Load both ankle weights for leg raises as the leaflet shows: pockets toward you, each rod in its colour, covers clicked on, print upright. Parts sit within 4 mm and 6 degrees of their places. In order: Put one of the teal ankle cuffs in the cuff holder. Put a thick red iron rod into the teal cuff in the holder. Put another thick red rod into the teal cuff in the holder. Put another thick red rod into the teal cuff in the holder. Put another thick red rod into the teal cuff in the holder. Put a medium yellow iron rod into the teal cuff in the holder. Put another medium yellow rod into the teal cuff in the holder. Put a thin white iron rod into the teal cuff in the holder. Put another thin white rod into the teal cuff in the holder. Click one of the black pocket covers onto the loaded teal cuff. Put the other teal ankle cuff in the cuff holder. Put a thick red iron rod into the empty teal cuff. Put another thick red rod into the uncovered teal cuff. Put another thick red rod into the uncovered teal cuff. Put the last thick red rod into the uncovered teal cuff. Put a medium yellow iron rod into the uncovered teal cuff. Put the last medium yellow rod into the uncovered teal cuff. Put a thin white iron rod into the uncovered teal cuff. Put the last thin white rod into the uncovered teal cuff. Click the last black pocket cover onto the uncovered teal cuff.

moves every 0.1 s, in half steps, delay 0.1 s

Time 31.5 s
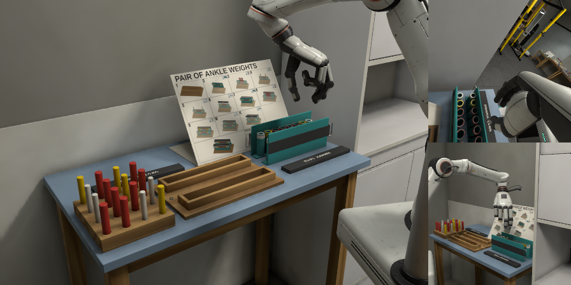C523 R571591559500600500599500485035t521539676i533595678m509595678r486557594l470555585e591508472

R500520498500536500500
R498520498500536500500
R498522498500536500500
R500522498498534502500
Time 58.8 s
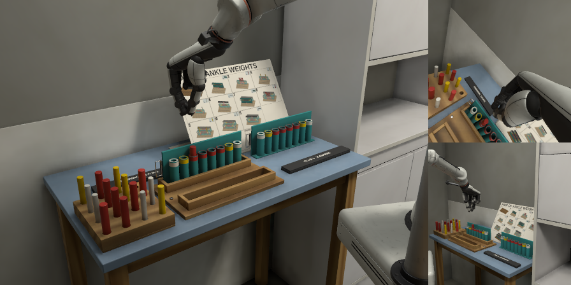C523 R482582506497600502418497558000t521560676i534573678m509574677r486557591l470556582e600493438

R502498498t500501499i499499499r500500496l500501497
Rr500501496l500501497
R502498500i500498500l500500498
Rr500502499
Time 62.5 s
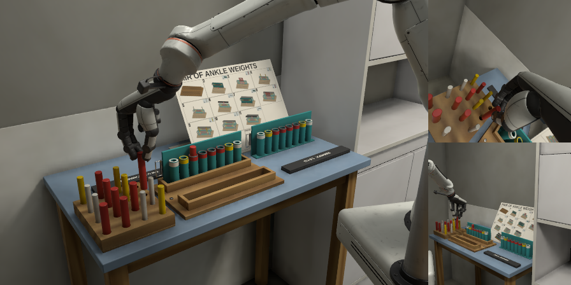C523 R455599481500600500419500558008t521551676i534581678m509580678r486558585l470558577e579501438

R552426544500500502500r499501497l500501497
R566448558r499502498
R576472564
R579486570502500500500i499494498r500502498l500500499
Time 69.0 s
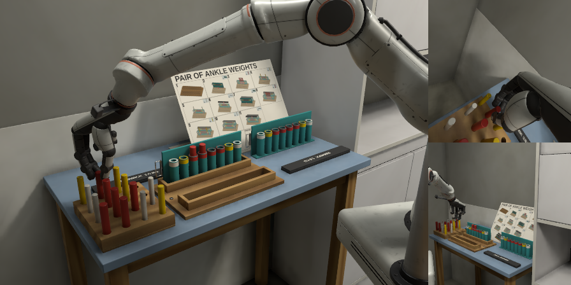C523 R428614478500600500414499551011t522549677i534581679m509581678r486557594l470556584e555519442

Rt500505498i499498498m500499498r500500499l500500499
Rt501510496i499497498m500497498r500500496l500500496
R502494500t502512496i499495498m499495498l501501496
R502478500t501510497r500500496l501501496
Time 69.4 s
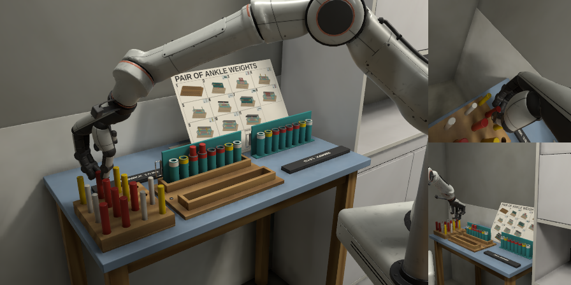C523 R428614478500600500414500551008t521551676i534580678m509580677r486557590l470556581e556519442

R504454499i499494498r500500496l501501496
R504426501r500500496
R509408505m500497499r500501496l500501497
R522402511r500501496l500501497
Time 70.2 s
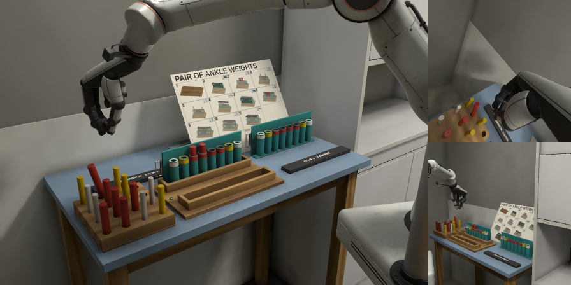C523 R439584485499600501414499551000t522559673i533575676m508576676r486558581l469559573e570507442

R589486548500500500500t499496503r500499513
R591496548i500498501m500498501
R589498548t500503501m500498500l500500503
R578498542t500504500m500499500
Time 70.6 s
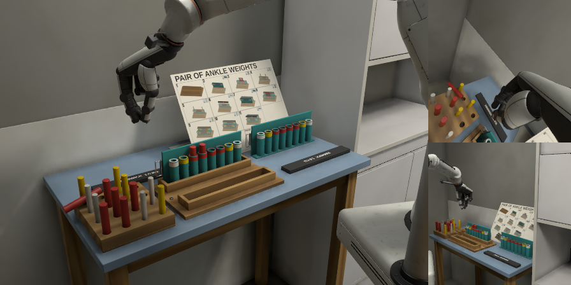C523 R459582496498600501414498551000t521555677i534574678m509574678r486557594l470555584e584499442

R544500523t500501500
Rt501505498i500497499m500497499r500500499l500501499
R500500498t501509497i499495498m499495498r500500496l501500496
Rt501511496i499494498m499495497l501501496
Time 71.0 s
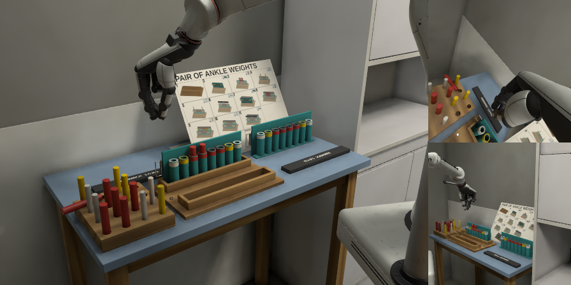C523 R464582499498600501414498551000t521558676i534573678m509573678r486557593l470556584e587497442

Rt500503499i499499500m500499499r500500496l501501496
R496502490t500501500i500501500m500501500l501501499
R482508479t500495500i500507500m500507500r500500501l501500501
R470516464t500488500i501511500m500513500r500500503l500500502
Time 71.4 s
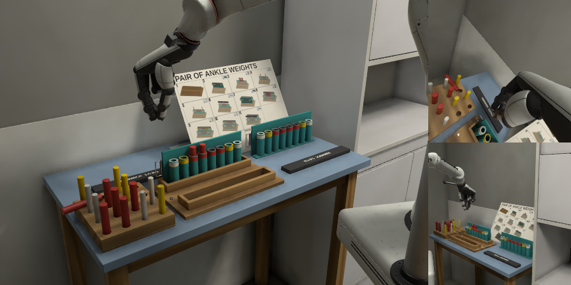C523 R462583497499600501414499551000t521558676i533574678m509574677r486557589l470556580e586498442

R463524458t500486501i501514501m500515501l500499503
R462530454t500490501i500510501r500500503
R460530454l500500502
R457530450l500500502
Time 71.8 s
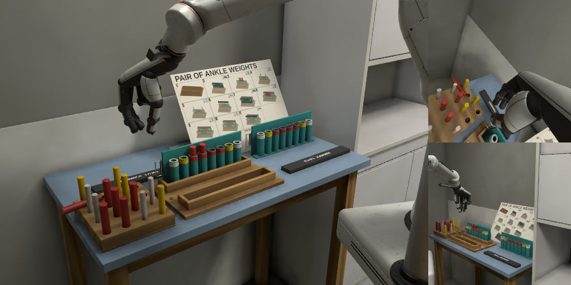C523 R453590487500600501414499551022t521545677i534588678m509589678r486557593l470556583e580501440

R450534443498500500500l500500501
R447542438
R445546438
R452550443
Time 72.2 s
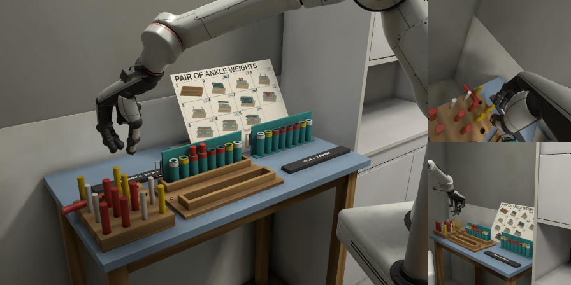C523 R443598476500600500414500551023t521544677i534588679m509589678r486557594l470556585e572505439

R462556454
R475556470
R490550488
R500530498
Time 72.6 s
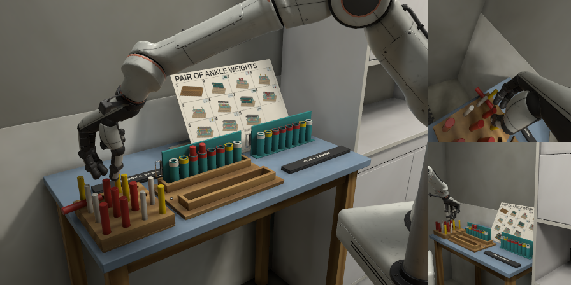C523 R435611467500600500414500551023t521544677i534588679m509589678r486557594l470556585e562512437

R504510501
R504500501500500500500
hold
hold
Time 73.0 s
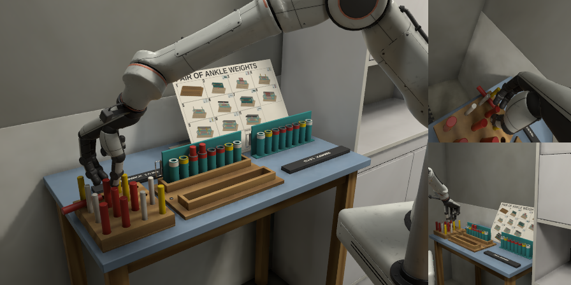C523 R435613467500600500414500551023t521544677i534588679m509589678r486557594l470556585e562512437

hold
R502502500t500506500i500493500m500494500
R502504500
R502504498t500506500i500493500m500494500
R502504498t500505499i500493499m500494499
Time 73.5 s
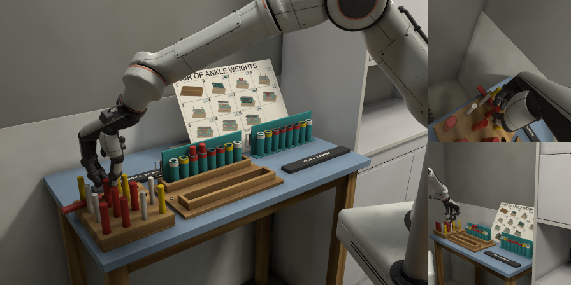C523 R435614467500600500414500551013t521549677i534582679m509584678r486557594l470556585e562512437

Rt500500499i500498499m500494499
Rt500503499i499497499m500499499
Rt501510497i499496498m500498498r500500497l500500498
Rt501513496i499494498m500497498r500500496l501500496
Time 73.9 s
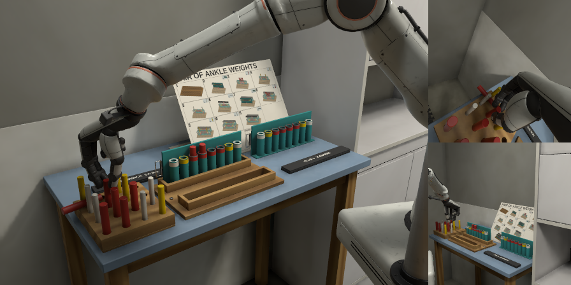C523 R435614467500600500414500551009t521550676i534580678m509581678r486557593l470556584e561512437

Rt501512497r500500496l501501496
Rt501510497r500500496l501501496
Rm500495498r500500496l501501496
R502494500r500501496
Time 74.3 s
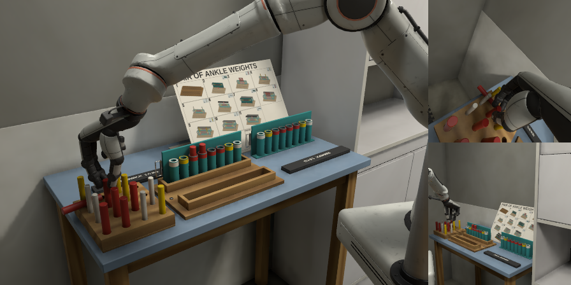C523 R435614467500600500414500551007t521552676i534579678m509581678r486557587l470557579e561512437

R502478500r500501496l500501497
R502454500r500501496l500501497
R502426502t501512497i498493498r499501496l500501497
R505406503t501513496m500494497r499501497l500501497
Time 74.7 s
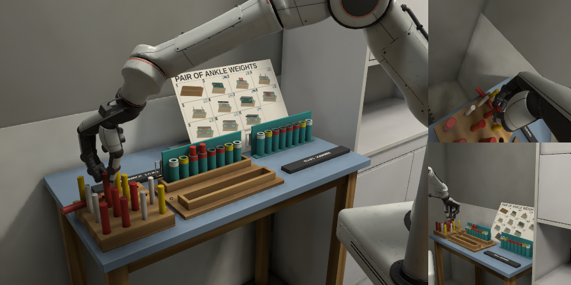C523 R435608467500600500414500551008t521552676i534579678m509581678r486558583l470558575e563511437

R516398510t501514496i498492497m500493497r499501497
R530402521r500502498l500501498
R549424538500500500500m499493497l500501499
R565446552r500502499
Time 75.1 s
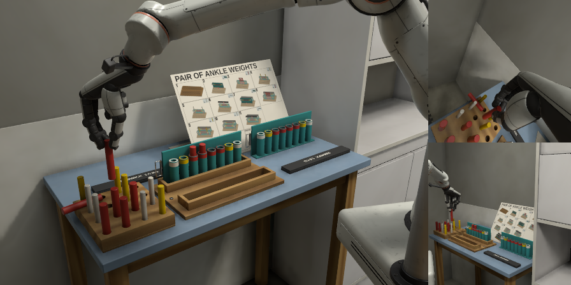C523 R441586472499600500414499551007t521552676i534579678m509581678r486560580l469559572e573504437

R577468558500500500500
R582482563
R584494565500500500500
R582498565
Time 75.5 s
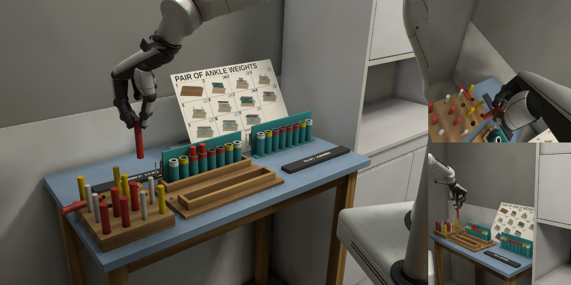C523 R458582486498600500414498551007t521552676i534579678m508581678r486561579l469560572e586497438

R582498565502500500500
R582498563
R581498561
R582498563
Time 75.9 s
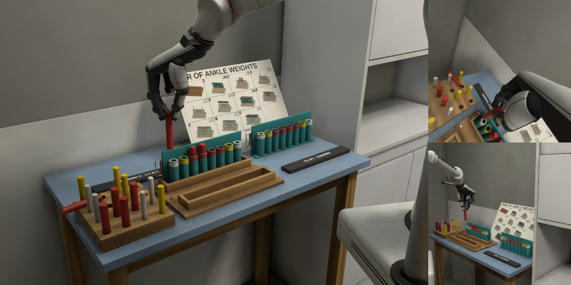C523 R473582498498600501414497550007t521552676i534579678m508581678r486561579l469560572e594495439

R582498563502500500500
R579502562
R574510557500502500500
R567520552
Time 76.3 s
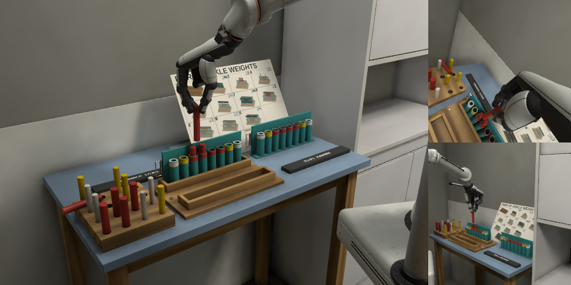C523 R492583514497600501414496551007t521552676i534579678m508581678r486561579l469560572e603492439

R544528533
R520530513
R506520501
R502504500502500500500
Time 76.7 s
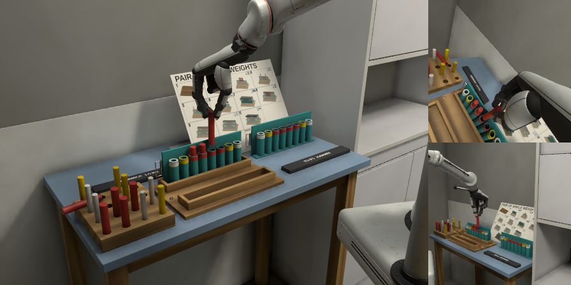C523 R498590519497600501414497551007t521552676i534579678m508581678r486561579l469560572e604493440

hold
hold
R501502496
R501510496
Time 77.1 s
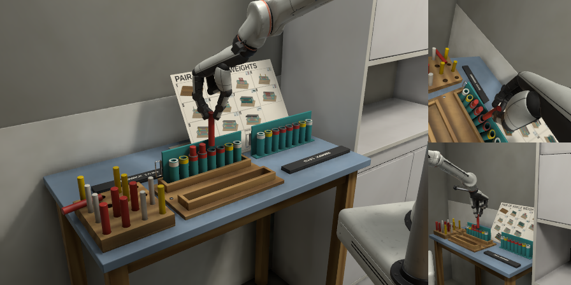C523 R498590519497600502414496551007t521552676i534579678m508581678r486561579l469560572e604492440

R501520496
R502526498
R502540502498500498500
R501550504496500499500
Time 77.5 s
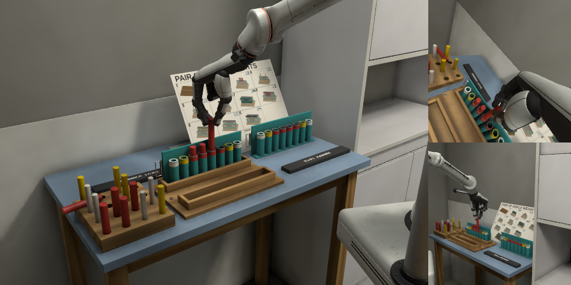C523 R498596519498600501414497551007t521552676i534579678m508581678r486561579l469560572e602493442

R501550504496500499500
R502540500
R502522500
Rt503514496
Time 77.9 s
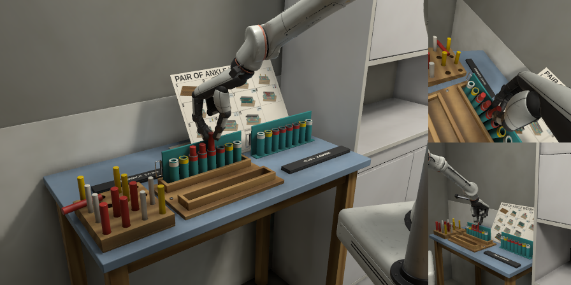C523 R497606519499600499414499551007t521552676i534579678m508581678r486561579l469560572e598495445

hold
hold
Rt501510497i498494498m500495498
R502496498t500503499i499498499m500498499
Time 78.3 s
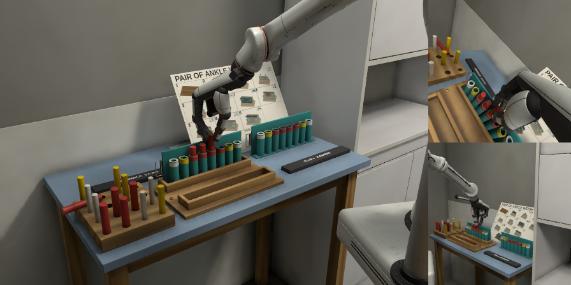C523 R497606519498600499414499551007t522552676i534579678m508581678r486561579l469560572e598495445

R502494498t500499500i500501500m500501500
R501492496t500499500i500501500m500501500
R489488486t500498500i500502500m500502500
R477484469t500498500i500503500m500502500r500500501l500500501
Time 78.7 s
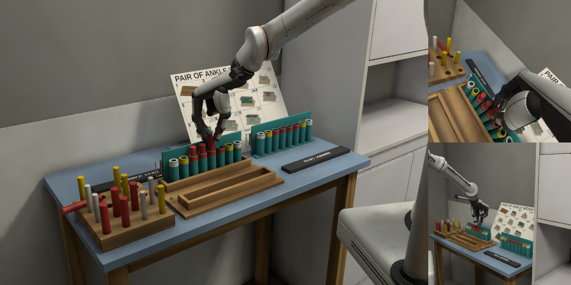C523 R496605518498600499414499551010t521550676i534581678m508583678r486561579l469560572e598495445

R457488446t500494500i500508500m500506500r500496504l500499502
R440492429r500497509l501497507
R432498420r500498507l502495507
R430498418l501498507
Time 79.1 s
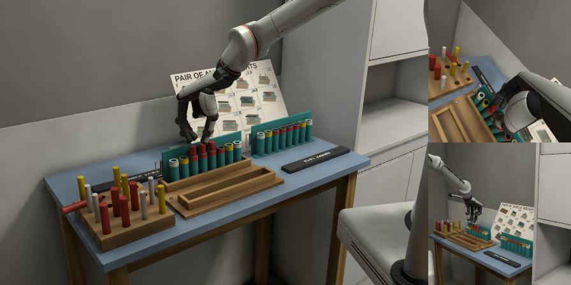C523 R486603506499600500414499551022t521545676i534588678m508588678r486557586l469557577e596495442

R430498418500500500500r500500503l500501504
R430498418r500500503l500501504
R430498418r500500503
R430498418r500500503
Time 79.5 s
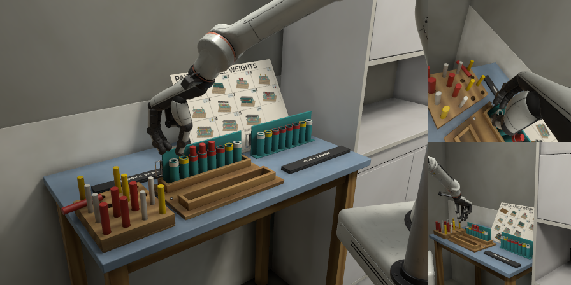C523 R468603486500600500414500551023t521545676i534589678m508589678r486557591l469556584e588497439

R432498420500498500500r500500503l501499501
R432498418
R432500420
R435506424
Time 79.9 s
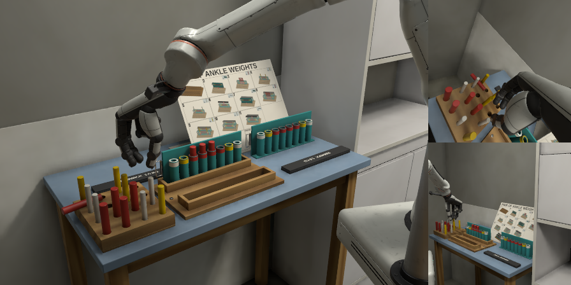C523 R453603468501600500414500551023t521544676i534589678m508589678r486557594l470555585e578501435

R442518433
R452532445
R475540470
R494538491
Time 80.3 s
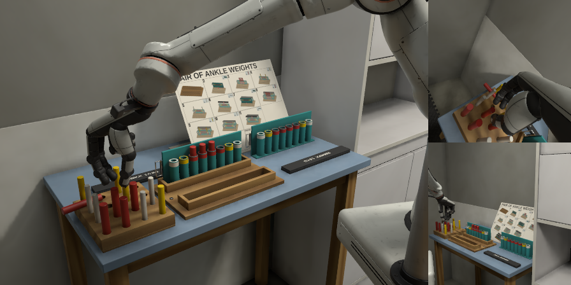C523 R443609456501600500414501551023t521544676i534589678m508589678r486557594l470555585e570505433

R504522501
hold
hold
R502498502
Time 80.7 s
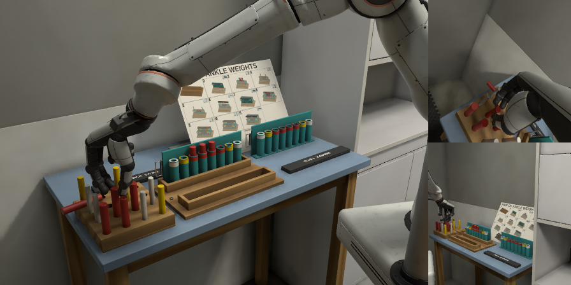C523 R442613456500600500414500550023t521544676i534589678m508589678r486557594l470555585e568507432

hold
hold
R502498502
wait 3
R502500500t500504500i500495500m501495500
R502504500
Rt500504500i500495500m500495500
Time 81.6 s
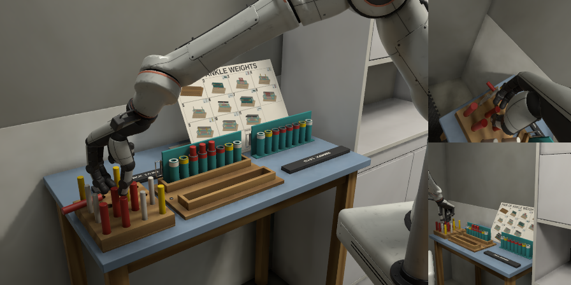C523 R442613457500600500414500550019t521546676i534586678m509586678r486557594l470555585e568507433

R502504500t500504500i500494500m500495500
Rt500504500m500495500
Rt500504500i499494500m500495500
Rt500503499i499498499m500499499
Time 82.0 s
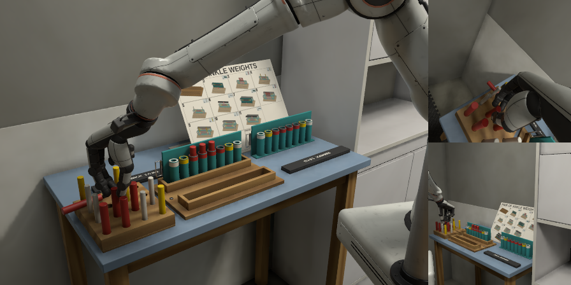C523 R442614457500600500414500550010t521549677i534581679m509581678r486557594l470555585e567507433

Rt501509497i499496498m499497498r500500497l500501497
Rt502515495i498494497m499495497r500500496l501500496
Rm499494497r500500496l501501496
Rt501514496i498492497m500493497r500500496l501501496
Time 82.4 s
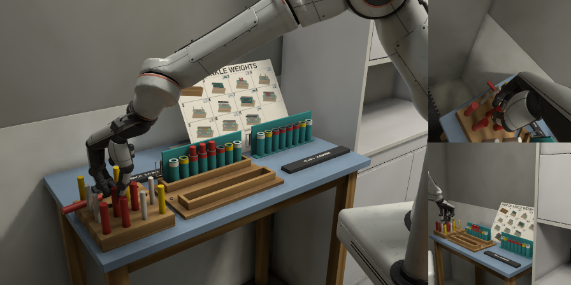C523 R442614456500600500414500550008t522551676i534580678m508580678r486557590l470556582e567507433

R502494500r500500496l501501496
R502478500r500501496
R502454500r499501496l500501497
R504428501r499501496l500500497
